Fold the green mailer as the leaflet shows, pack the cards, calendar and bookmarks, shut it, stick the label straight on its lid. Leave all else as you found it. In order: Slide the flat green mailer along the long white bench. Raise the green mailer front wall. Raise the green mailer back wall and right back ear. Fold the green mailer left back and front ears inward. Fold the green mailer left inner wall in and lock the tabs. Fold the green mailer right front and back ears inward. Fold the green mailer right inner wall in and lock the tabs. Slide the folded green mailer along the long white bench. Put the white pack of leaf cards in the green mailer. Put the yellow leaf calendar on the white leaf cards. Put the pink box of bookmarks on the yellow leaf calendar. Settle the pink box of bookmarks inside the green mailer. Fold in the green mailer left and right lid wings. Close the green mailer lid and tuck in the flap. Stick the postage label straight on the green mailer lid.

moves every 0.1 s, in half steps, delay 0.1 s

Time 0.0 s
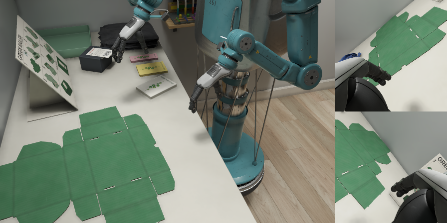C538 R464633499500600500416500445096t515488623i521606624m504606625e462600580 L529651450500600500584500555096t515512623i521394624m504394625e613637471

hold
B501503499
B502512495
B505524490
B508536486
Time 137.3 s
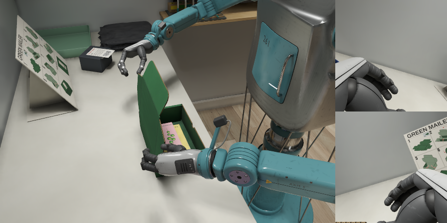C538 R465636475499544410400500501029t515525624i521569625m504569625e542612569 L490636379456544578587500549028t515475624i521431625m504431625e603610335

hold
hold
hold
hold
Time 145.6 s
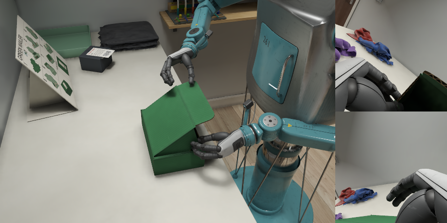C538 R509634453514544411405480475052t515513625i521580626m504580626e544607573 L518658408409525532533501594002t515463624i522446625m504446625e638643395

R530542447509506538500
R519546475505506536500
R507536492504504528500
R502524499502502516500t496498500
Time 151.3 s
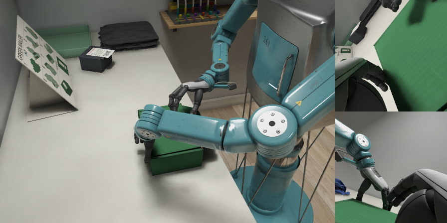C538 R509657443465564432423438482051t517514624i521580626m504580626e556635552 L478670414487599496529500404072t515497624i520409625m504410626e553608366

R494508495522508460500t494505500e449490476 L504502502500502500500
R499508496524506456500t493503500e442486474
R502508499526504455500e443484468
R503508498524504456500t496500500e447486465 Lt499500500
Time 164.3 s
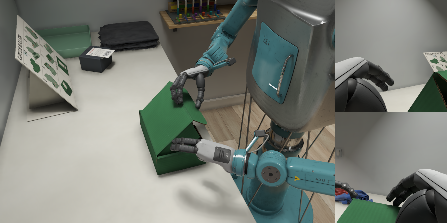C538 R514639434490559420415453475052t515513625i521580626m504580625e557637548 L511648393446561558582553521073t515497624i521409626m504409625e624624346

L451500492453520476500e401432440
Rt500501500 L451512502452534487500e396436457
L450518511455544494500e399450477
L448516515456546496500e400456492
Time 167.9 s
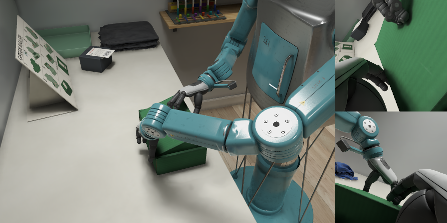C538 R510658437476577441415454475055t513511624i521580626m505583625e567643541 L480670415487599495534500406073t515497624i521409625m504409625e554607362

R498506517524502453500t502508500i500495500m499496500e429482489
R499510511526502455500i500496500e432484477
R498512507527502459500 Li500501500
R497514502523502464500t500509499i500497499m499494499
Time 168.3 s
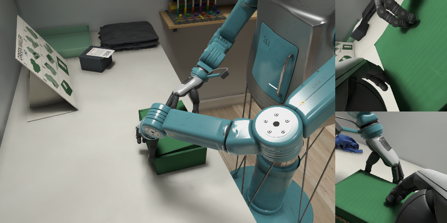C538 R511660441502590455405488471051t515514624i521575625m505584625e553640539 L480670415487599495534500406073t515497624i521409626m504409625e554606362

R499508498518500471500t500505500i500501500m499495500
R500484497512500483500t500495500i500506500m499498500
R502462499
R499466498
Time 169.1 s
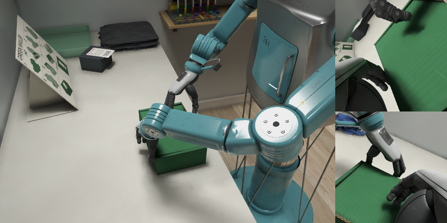C538 R511656441517593466404507471051t515514624i521580625m504580625e543638531 L480670415487599495534500406073t515497624i521409626m504409625e554606362

R494476512498506497500t500509500i500492500m500492500 L489476493t500490500i500508500m500508500
R485458529492514493500t500502500i500498500m500498500 L480450488t500487500i500511500m500512500
R469466564487530487500t500505500i500497500m500499500 L486426488t500489500i500511500m500512500
R453484597481544482500t500501500m500498500e528490572 L499416498500498497500t500490500i500511500m500512500e493456478
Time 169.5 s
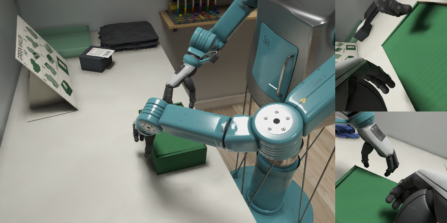C538 R509650445517591461403509478042t515519624i521576625m504576625e543637532 L478663413487599495534500406054t516487624i521418626m504418625e553604362

R446494613478552479500t500504500i500496500m500495500 L515428529502500493500t500491500i500512500m500512500
R444496617477554477500t500504500i500496500 L528450559504500489500t499491500i500513500m500512500
R444500617477554477500i500496500m500495500 L534472577505500486500t500491500i500513500m500512500
R444498617477554477500t500503500i500496500 L532480581505500486500t500490500i500506500m500506500
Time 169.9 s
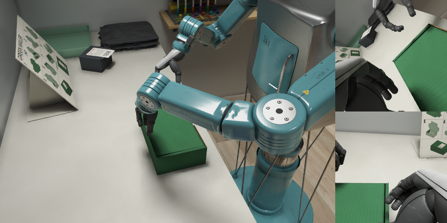C538 R497648468513580442404525512035t516522624i521572625m504572625e550635547 L482650421492600497535500406029t515476624i521432626m504433626e551597359

R445498616477554477500t500503500i500498500m500499500 L529486574504502489500t500491500i500506500m500506500
R447498614476556478500t500509498i500495499m500498499 L523490556504500492500t500497499i500504499m500502499
R449502613474556477500t500501500i501500500m501500500 L513494530t499500500i500503500m500503500
R450504609472556476500t500505499i500496500m500497500 Lt500499500i500502500m500501500
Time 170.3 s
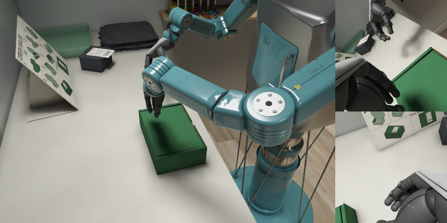C538 R485647492499567426421545542025t516528624i521568625m504569625e558632557 L488647435500600500535500406013t515468624i521440625m504439625e548597364

R454508604470556478500t499496501i500501501m500500501 Lt500493498i500505498m500502499
R459510600468556479500 Lt500499500i500501500m500501500
R463512597467554480500e517506499 L500500500t500499500i500499500
R464516591465554481500 Lm500499501
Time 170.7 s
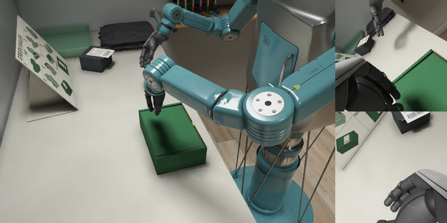C538 R474648513477550417451568555027t515526624i521568625m504568625e563633559 L488647435500600500535500406008t515465624i521442625m504441625e547597365

R466518587464554483500
R468518583464554483500
R470516582464554483500
R470516582464554483500
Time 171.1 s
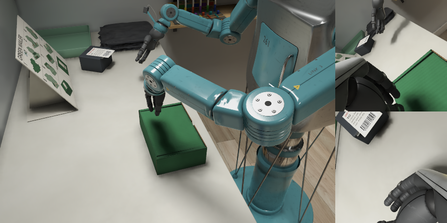C538 R466651532450533420483587547028t515525624i521568626m504568625e565635557 L488647435500600500535500406010t515466624i521441625m504440626e547597365

R470516582464554483500
R468516580464554483500
R467516579464554483500
R466516580465552484500
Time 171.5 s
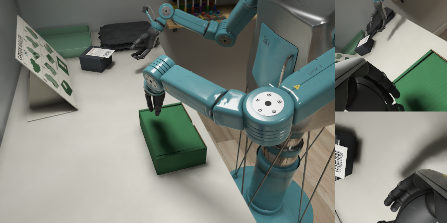C538 R458654550425521437509597523028t515525624i521568626m504568625e561636553 L488647435500600500535500406010t515466624i521441625m504440626e547597365

R462520575468550484500
R459524567472544486500
R457530546483526491500
R463532524495510496500
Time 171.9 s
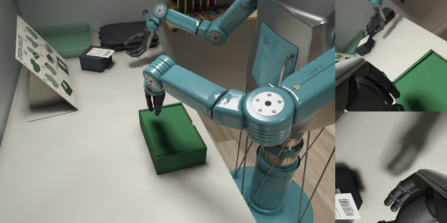C538 R449659565410519460522597495028t515525624i521568626m504568625e552633552 L488647435500600500535500406010t515466624i521441625m504440626e547597365

R479520509
R492506503
hold
hold
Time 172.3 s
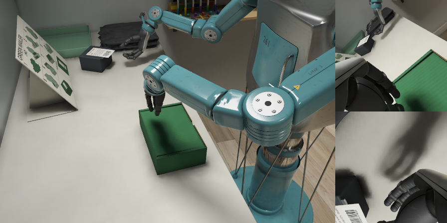C538 R445662567409519462523597494028t515525624i521568626m504568625e546631552 L488647435500600500535500406010t515466624i521441625m504440626e547597365

hold
hold
R479508493501500504500
R456516489503498510500t500503500i500497500m500497500
R441518490503498513500t500504499m500499499
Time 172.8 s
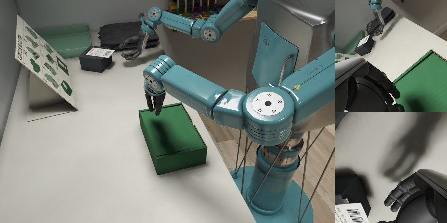C538 R442663566409517462521598494028t515525624i521568626m504568625e545630551 L488647435500600500535500406010t515466624i521441625m504440626e547597365

R439514494503500513500t501508499i500495499m500497499
R444508500503500510500t500501500i500499500m500499500
R455504504502500506500t500503499i500497499m500498500
R474502505502500503500t500498501i500501501
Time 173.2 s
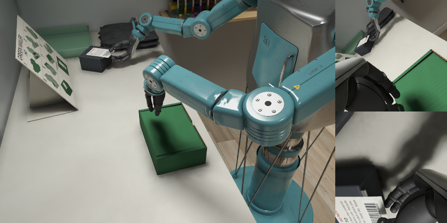C538 R430665565408510461512599496020t515530624i521564625m504566625e535624549 L488647435500600500535500406010t515466624i521441625m504440626e547597365

Rt500501500i500499500m501500500
Rt500504499i500497499m500499499
Rt500501500i500497500m500498500
Rt500503500i500496500m500496500
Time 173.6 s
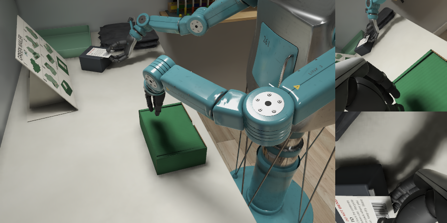C538 R428665566408509461511599497017t515532623i521562625m504565624e531621549 L488647435500600500535500406010t515466624i521441625m504440626e547597365

Rt500501501m500497501
Rt500502501i500495500m500496501
Rt500503500i500496500m500496500
Rt500504500i500495500m500495500
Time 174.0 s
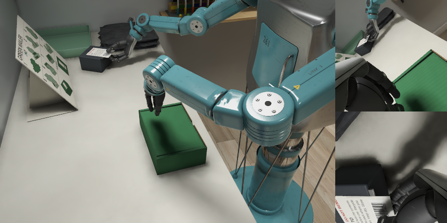C538 R428666566408509461511599497011t516533624i521558625m504561626e531621549 L488647435500600500535500406010t515466624i521441625m504440626e547597365

Rt500505500i500495500m500495500
Ri500495500m500495500
Rt499504500i500495500m500495500
Rt499505500m500495500
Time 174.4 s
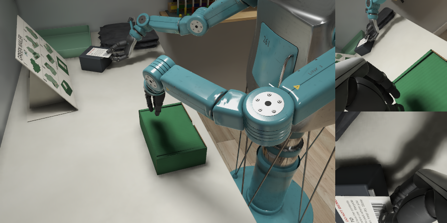C538 R428666566408509461512599497001t516538625i521553626m504555625e531621549 L488647435500600500535500406010t515466624i521441625m504440626e547597365

R500498500t500504500i500498500m500499500
R500492500501500504500t501504498i500497498m500499499
R500484500502500506500t501508496i500494497m500498498
R502474499503500510500t501507497
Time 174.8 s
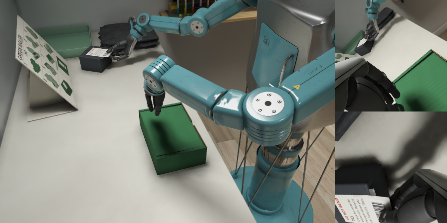C538 R428665566408508461510599497000t516540625i521553626m504553626e532621549 L488647435500600500535500406010t515466624i521441625m504440626e547597365

R504466499503500513500t500506498m500497499
R511456494503500513500t500505499i499489497
R517452489t500504499i498483495
R528454484501500502500i497483495
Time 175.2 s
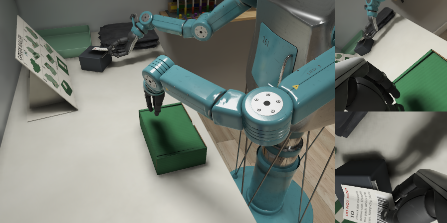C538 R429657565408502462503600499000t516543623i522556627m504552625e536626548 L487647435500600500535500406010t515466624i521441625m504440626e547597365

R535472480499500496500i499496499m500495497
R534474481498500494500m500494497e536520507
R532474483498500494500t500507497
R520482490
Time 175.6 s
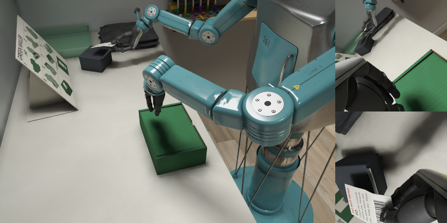C538 R436651561408505462506600499000t516542624i521554627m504551625e544631548 L488647435500600500535500406010t515466624i521441625m504440626e547597365

hold
hold
Rt499505499m501497499
hold
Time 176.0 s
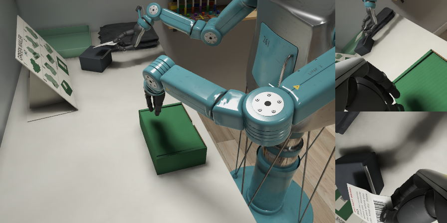C538 R438649561408506462507600498000t516541623i522554627m504551625e546632549 L488647435500600500535500406010t515466624i521441625m504440626e547597365

Rm501497498
Rt500506498
R500498500
hold
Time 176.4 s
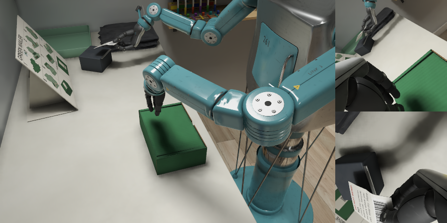C538 R438649561408506462507600498000t515541624i522553627m504551625e546632549 L488647435500600500535500406010t515466624i521441625m504440626e547597365

hold
hold
B500505500
B500517501
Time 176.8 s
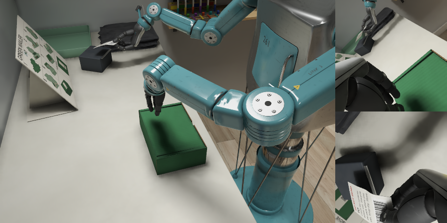C538 R438649561408506462507600498000t515541624i522553627m504551625e546632549 L488647435500600500535500406010t515466624i521441625m504440626e547597365

B500532501
R501496494500500500500 B500542501
B500541501
B500530501
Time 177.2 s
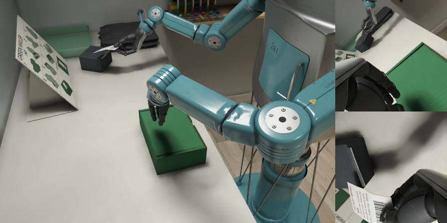C538 R441649546408506461507600498000t515541624i522553627m504551625e549632537 L491647421500600500535500406010t515466624i521441625m504440626e551597353

B500513501
hold
R498504504
hold
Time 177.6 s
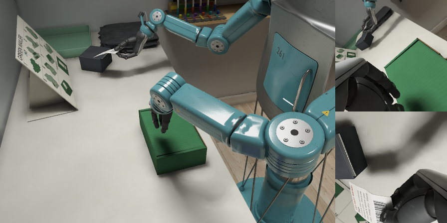C538 R442649541408506461507600498000t515541624i522553627m504551625e550632529 L493647416500600500535500406010t515466624i521441625m504440626e553597345

hold
hold
hold
R516500475499496498500
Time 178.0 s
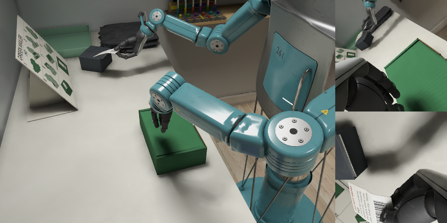C538 R442649541408506461507600498000t515541624i522553627m504551625e550632530 L493647416500600500535500406010t515466624i521441625m504440626e553597346

R534500449500492497500
R547500430500488497500
R550500424500486497500
R552500420499486496500t501508497m500496498
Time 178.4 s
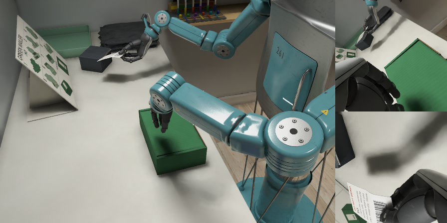C538 R450649530411507456509600499000t515541624i522553627m504551625e556636527 L493647416500600500535500406010t515466624i521441625m504440626e553597346

R553500418499486496500i500495498
R553500418499486496500
R552500420499486496500
R552500420499486496500
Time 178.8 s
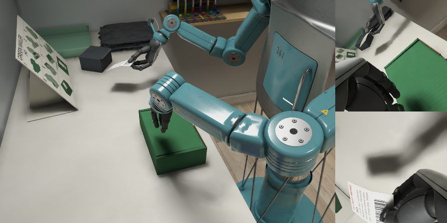C538 R461649512416510447512599500000t516542624i522554626m504552625e565641522 L493647416500600500535500406010t515466624i521441625m504440626e553597346

R553500421499486496500t500506498i499495499e536512485
R552500420499484496500t500505499i499496499
R552500420499484496500t500506498
R552500420500486497500t500507497i499495498
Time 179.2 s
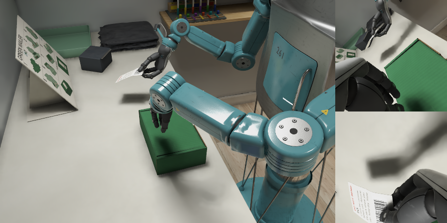C538 R473649495422513439515599501000t516541624i522554627m504551625e573644518 L493647416500600500535500406010t515466624i521441625m504440626e553597346

R552500420500486497500t500508497
R552498420499486496500
R552498420499486496500
R552500420501486494500t500506498
